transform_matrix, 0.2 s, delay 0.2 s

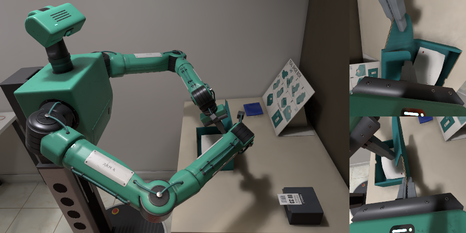R 672 23 197, -3 67 -74, 100 3 -1, 2. L 629 111 200, 41 2 -91, -91 -4 -41, 0. Base. Camera 583 -860 940, -14 82 -55, 99 9 -12
right matrix: -0.020 0.999 -0.030 0.672 0.739 0.035 0.672 0.023 0.673 -0.009 -0.740 0.197; gripper: 0.002
left matrix: 0.042 -0.911 0.411 0.629 -0.999 -0.038 0.018 0.111 0.000 -0.412 -0.911 0.200; gripper: 0.000
base: 0.000 0.000 0.000

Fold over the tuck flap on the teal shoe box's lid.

right matrix: -0.019 0.999 -0.035 0.671 0.739 0.038 0.673 0.023 0.674 -0.013 -0.739 0.196; gripper: 0.000
left matrix: 0.033 -0.924 0.382 0.569 -0.999 -0.041 -0.015 0.156 0.029 -0.381 -0.924 0.203
